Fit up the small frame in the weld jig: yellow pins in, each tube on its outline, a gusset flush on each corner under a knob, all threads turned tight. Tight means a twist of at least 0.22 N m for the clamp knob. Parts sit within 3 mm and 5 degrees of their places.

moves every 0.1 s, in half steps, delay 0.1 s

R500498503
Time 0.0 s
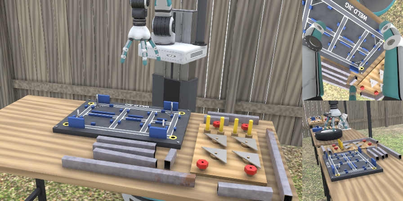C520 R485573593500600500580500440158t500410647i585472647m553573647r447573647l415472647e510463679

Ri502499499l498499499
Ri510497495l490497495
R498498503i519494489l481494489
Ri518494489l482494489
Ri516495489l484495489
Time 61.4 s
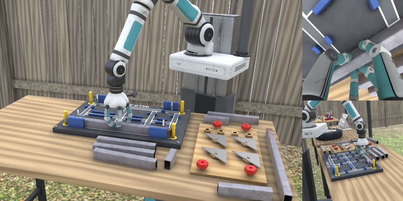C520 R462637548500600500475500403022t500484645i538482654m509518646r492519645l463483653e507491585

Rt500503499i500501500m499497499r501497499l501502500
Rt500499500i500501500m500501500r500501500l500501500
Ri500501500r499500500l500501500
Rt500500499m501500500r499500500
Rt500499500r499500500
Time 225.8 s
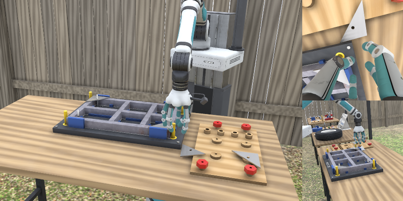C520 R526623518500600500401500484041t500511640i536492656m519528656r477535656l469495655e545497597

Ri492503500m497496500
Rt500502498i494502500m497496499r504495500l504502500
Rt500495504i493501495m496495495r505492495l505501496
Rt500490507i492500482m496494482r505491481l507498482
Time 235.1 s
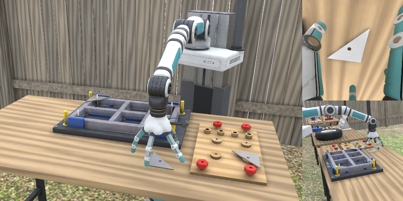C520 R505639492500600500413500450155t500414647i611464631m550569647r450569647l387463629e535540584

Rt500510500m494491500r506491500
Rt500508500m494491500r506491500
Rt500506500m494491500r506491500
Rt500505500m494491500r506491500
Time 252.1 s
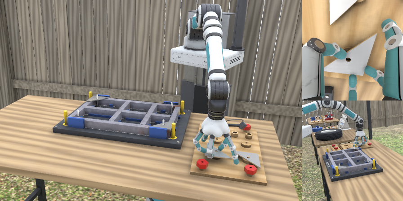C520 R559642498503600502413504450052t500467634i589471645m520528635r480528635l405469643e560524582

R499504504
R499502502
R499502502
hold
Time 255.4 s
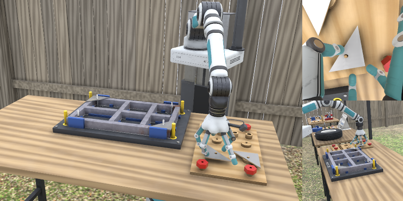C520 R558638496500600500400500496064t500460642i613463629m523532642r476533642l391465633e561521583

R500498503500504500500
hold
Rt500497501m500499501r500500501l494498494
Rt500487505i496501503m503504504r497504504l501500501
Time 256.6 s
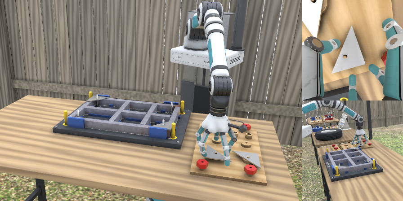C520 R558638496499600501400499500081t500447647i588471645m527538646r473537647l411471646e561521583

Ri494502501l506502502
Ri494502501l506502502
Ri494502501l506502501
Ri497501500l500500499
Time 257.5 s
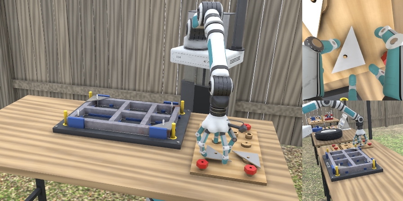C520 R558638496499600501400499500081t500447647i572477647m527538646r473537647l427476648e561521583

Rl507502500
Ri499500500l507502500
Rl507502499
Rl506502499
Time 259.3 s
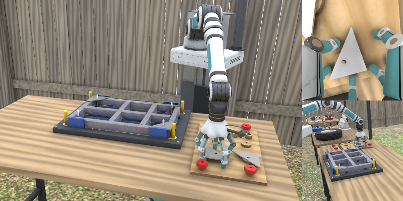C520 R558644496500600500400500500081t500447647i570477647m527537646r473537647l442481647e561525582

hold
hold
hold
Rt500502500m497497500r502498500
Rt500503499m496495500r503497499l503502499
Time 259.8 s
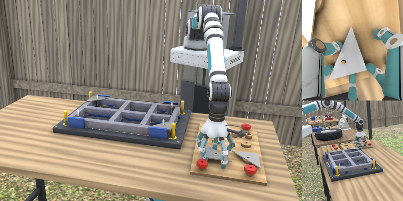C520 R558644496500600500400500500066t500454647i570477647m523531647r478531647l448483647e561525582

Rt500504499m494494500r504496499l504502499
Rt500505498m494494498r504495498l505503499
Rm493493497l505504499
Rm492494496r504494498
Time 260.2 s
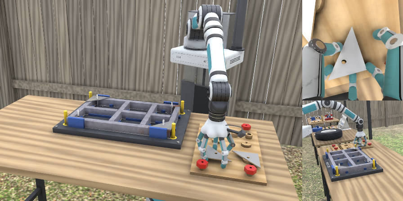C520 R558644496500600500400500500063t500455646i570477647m522530648r479530647l450483646e561525582

hold
hold
R499496504
R498494503
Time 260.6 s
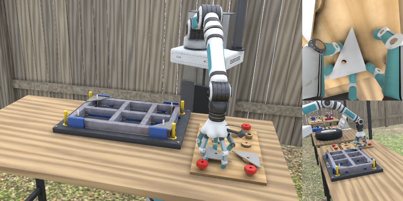C520 R558644496500600500400500500063t500455646i570477647m522530647r479530647l450483646e561524582

R498490503
R499488504
R499490504
hold
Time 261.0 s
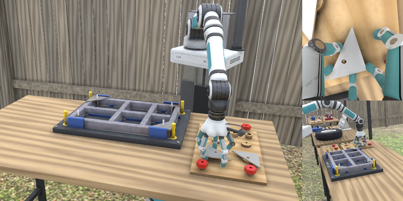C520 R558642497500600500400500500063t500455646i570477647m522530647r479530647l450483646e560523582

R500496503
hold
R500494503
R499486502
R498474503
R493460507
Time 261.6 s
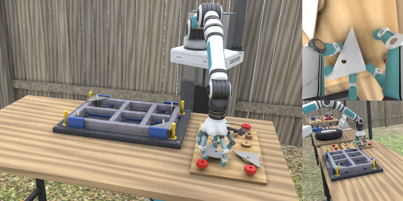C520 R558641496500600500400500500063t500455646i570477647m522530647r479530647l450483646e560522583

R483450510
R464450519
R446454528
R430460533
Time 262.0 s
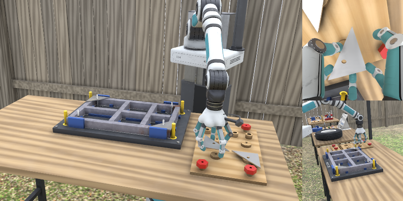C520 R552631499500600499400500500063t500455646i570477647m522530647r479530647l450483646e557512587

R419466538
R417472541
R417476541500498500500
R415480540
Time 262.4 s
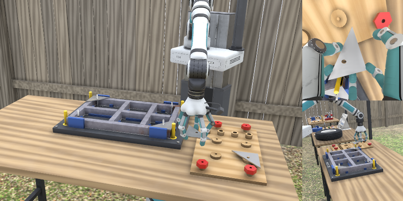C520 R535625507500600499400500500063t500455646i570477647m522530647r479530647l450483646e548504592

R415482540
R415484540
R415486540
R415488540502498501500
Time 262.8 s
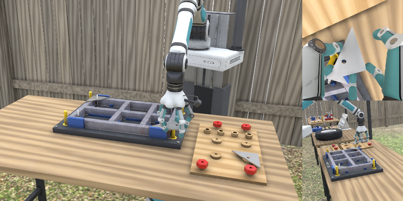C520 R516622516500600499400500499063t500455646i570477647m522530647r479530647l450483646e540500597

R415490543
R414490542
R414490542499500502500
R414492542
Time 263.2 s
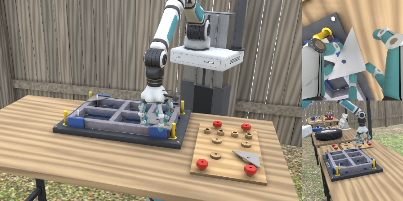C520 R497620524500600500400500498063t500455646i570477647m522530647r479530647l450483646e531499601

R415492540500498500500
R415494540
R414496542
R414496542
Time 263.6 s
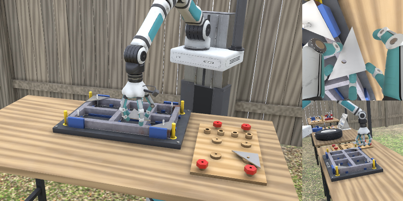C520 R476619534500600500400500497063t500455646i570477647m522530647r479530647l450483646e522500605

R414496542
R414496542499498502500
R414498542
R414498542
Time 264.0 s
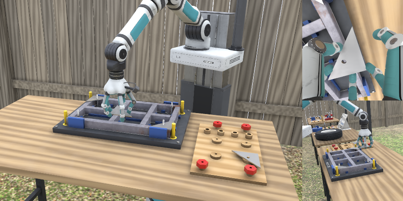C520 R459619542500600499400500496063t500455646i570477647m522530647r479530647l450483646e513503610

R415500540
R415500540
R414502542
R414502542499498502500
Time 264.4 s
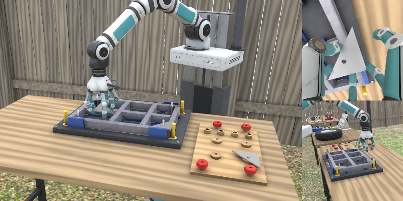C520 R440620550500600499400500497063t500455646i570477647m522530647r479530647l450483646e504510613

R417504541
R421504539
R426506535
R439508530
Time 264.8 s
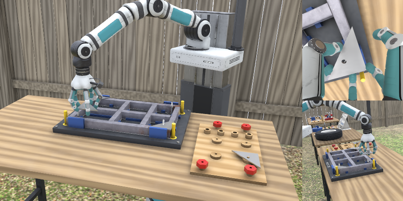C520 R420622560500600499400500496063t500455646i570477647m522530647r479530647l450483646e496520617

R453510525
R471512516
R487516508
R496510502
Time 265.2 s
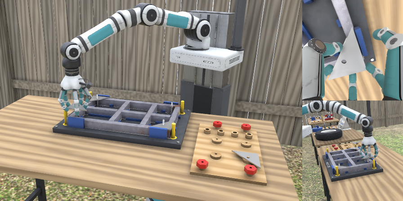C520 R412625563500600499400500496063t500455646i570477647m522530647r479530647l450483646e492528619

hold
hold
hold
hold
hold
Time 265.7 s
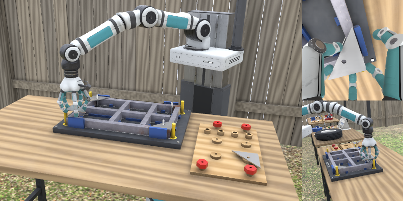C520 R412626563499600499400499496063t500455646i570477647m522530647r479530647l450483646e492529619

R504498501
hold
R503496500
hold
hold
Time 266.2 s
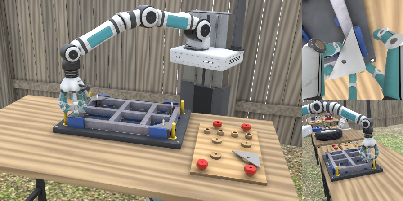C520 R412626563499600499400499496063t500455646i570477647m522530647r479530647l450483646e492528618

R502498504502500501500
R502500504
R503502502
R503506502
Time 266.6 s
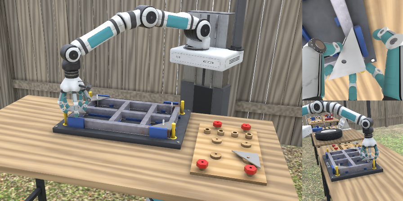C520 R412626563499600500400499496063t500455646i570477647m522530647r479530647l450483646e492528618

R502508501
R502508501
R502510501
R500512503
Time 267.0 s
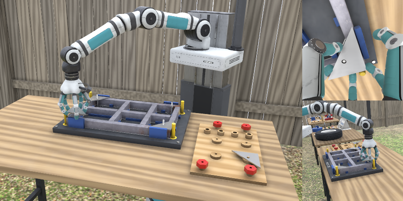C520 R412629563499600500400499496063t500455646i570477647m522530647r479530647l450483646e492530618

R500514503
R503514502
R503514502
R503510502
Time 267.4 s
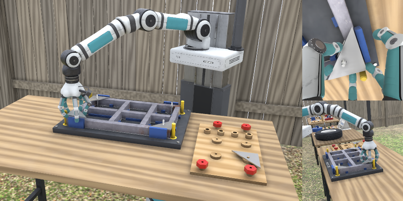C520 R412633563499600500400499496063t500455646i570477647m522530647r479530647l450483646e491533618

R502506501
R502504501
hold
hold
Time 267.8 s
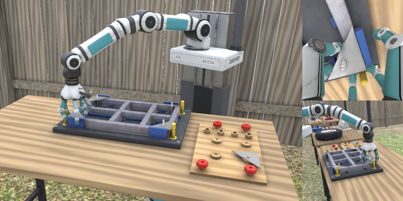C520 R412634563499600499400499496063t500455646i570477647m522530647r479530647l450483646e491534618

Rt500492500m506508500r494508500l491497500
Rt500487500m507510500r493510500l484495499
Rt500483500m507510500r493510500l482494499
Rt500496500r496505500l484495498
Rt500504500m501500500r500499500l499500500
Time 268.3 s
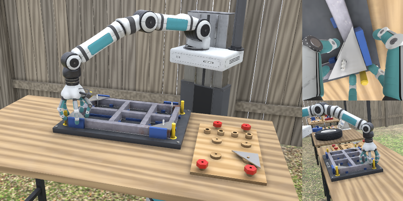C520 R412634563499600500400499496087t500441646i570477647m529539647r472539647l435478646e491534618

Rm499498500r501498500l507503501
Rm498498500l510504501
Rl507503501
Rl507504501
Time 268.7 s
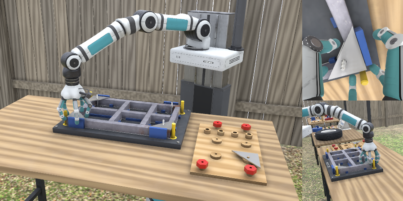C520 R412634563499600500400499496082t500447646i570477647m528538647r473538647l440479646e491534618

Rl508504501
Rl508505500
Rl505504500
Rl500502500
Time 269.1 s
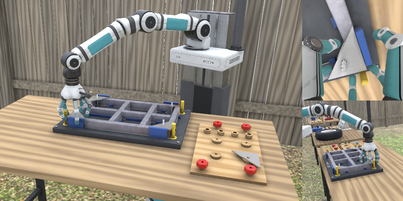C520 R412634563499600500400499496082t500447646i570477647m528538647r473538647l447483647e491534618

R500484503l494500499
R504466501l489498499
R518446496500498500500l491497499
R537438489l497498500
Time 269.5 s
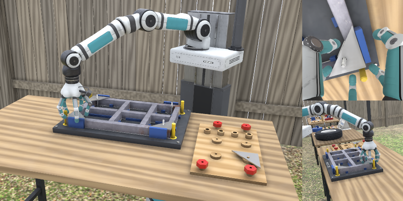C520 R413630563499600500400499496082t500447646i570477647m528538647r473538647l440482646e492528618

R567450479500498500500l502499500
R592470470500496500500l503500501
R604482464500494500500
R603486463500492500500l502500500
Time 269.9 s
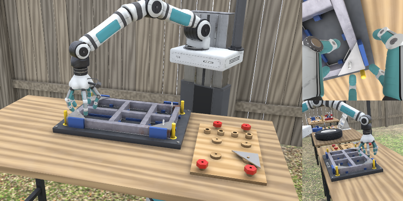C520 R431620556498600499400498492082t500447646i570477647m528538647r473538647l440481647e502511615

R602490464501490498500
R602492467501488498500l501500500
R603492465500488500500
R602492464500488500500
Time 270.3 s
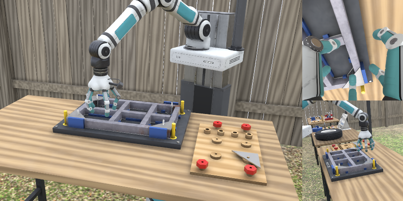C520 R451619549498600500401498485082t500447646i570477647m528538647r473538647l442481646e513501612

R602494464500488497500
R602496464500488497500
R600498466500490500500
R600498466500490500500
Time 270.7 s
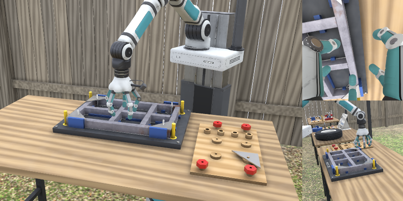C520 R474618540499600500403499476082t500447646i570477647m528538647r473538647l442481647e523495608

R603498465500488497500
R602498464498488499500
R600500466500488500500
R600502466501488498500
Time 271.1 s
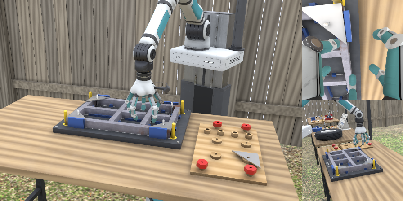C520 R496618532498600500405498468082t500447646i570477647m528538647r473538647l442481647e534493604

R600502466500490497500
R600502466498490499500
R602502467500488500500
R602504467500488500500
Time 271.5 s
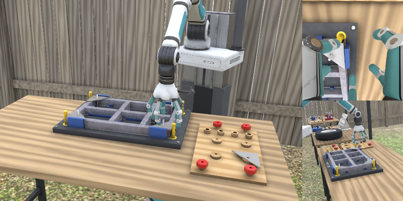C520 R522619522499600500409499459082t500447646i570477647m528538647r473538647l442481647e544494600

R600504466498488499500
R600506466500488497500
R600506466500488497500
R602508464498490499500
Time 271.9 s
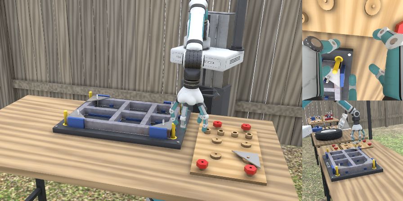C520 R542621515499600500413499451082t500447646i570477647m528538647r473538647l442481647e554497596

R600510466500490500500
R600510466500488500500
R599512465498488499500
R598516466498490499500
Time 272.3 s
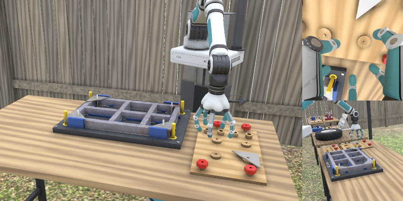C520 R564623506499600500417499444082t500447646i570477647m528538647r473538647l442481647e565504591

R599520467500492497500
R598526466500492497500
R590536471
R576542476500498500500
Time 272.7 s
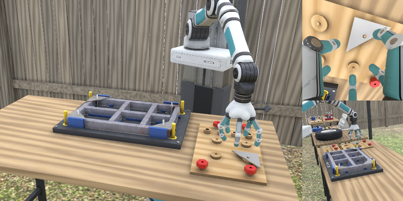C520 R586629498500600500421500439082t500447646i570477647m528538647r473538647l442481647e575517585

R546542486
R517538497
R502520501
hold
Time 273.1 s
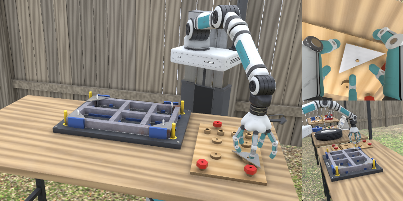C520 R594639495499600501421500439082t500447646i570477647m528538647r473538647l442481647e578526583

hold
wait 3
R498498503
R497498505
hold
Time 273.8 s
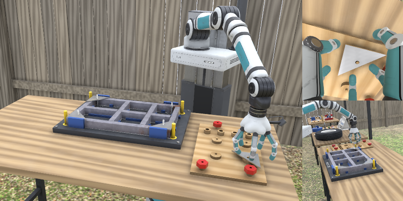C520 R594639495500600500421500439082t500447646i570477647m528538647r473538647l442481647e578525583

hold
hold
Rt500506501i481506501m508512500r496505500l489497500
hold
Ri481506500l490497500
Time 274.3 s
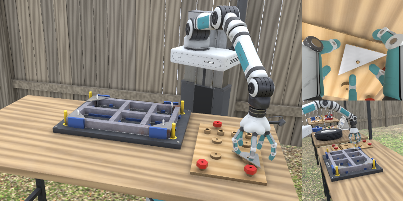C520 R594639496500600500421500439087t500452647i558481648m533546647r470541647l434479647e578525583

Ri487504499
hold
hold
hold
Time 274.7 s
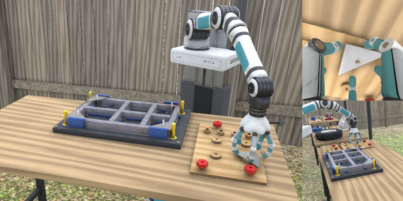C520 R594639496500600500421500439091t500453647i546485647m536550647r469542647l430477647e578525583

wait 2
R500506503498500499500
R502516504
R502522504
R500520503
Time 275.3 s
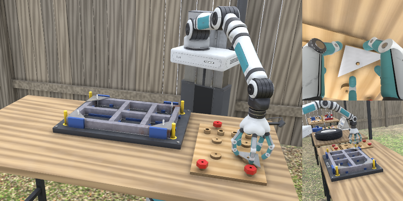C520 R594642496500600500421500439091t500453647i545485647m536550647r469543647l430477647e578527583

R499512504
hold
hold
hold
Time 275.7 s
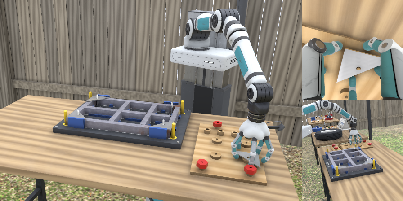C520 R594644496500600500421500439091t500453647i545485647m536550647r469543647l430477647e578528582

Rt500510500i490503500m496493500r505494500
hold
hold
hold
Rt500503499i496502500m498497500r501498500
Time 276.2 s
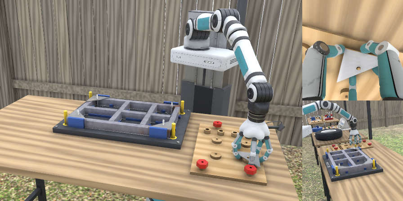C520 R594644496500600500421500439077t500462647i537488647m532544647r473538647l430477647e578528582

Rt500504498i495502499m497496499r501497499
Rt500505498i494503499m496495499r502496499
Rt500505498i493504498m496495498r502495499
Rt500506498i492504498m497494498
Ri492504497m498493498r503495498
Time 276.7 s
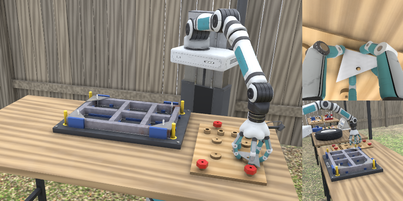C520 R594644496500600500421500439074t500463646i535489647m530544646r473536647l430477647e578528582

hold
hold
R499494502
R499492502
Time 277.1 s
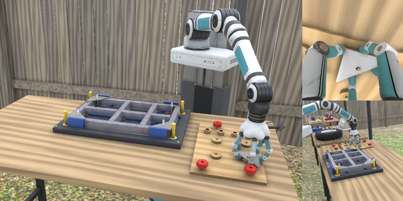C520 R594644496500600500421500439073t500463646i535488647m530543646r474536646l430477647e578528582

R499490502
R500488503
R500490503
hold
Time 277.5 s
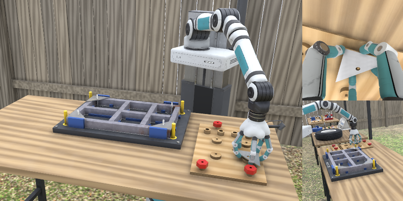C520 R594643495500600500421500439073t500463646i535489647m529544646r474536646l430477647e578528582

hold
R499484504
R498472506
R494460513
